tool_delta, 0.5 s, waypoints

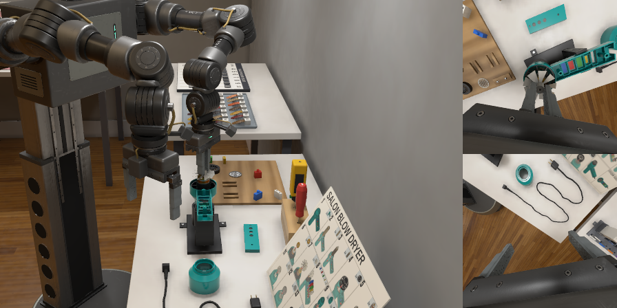R -146 549 923, 0 100 0, 80 0 -60, 110. L -65 700 1382, 0 100 0, -52 0 -85, 15. Base. Camera 900, 1 43 90, 100 -2 0

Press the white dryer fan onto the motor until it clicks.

R500502501500500500500 L500500518500499500485 B500500500
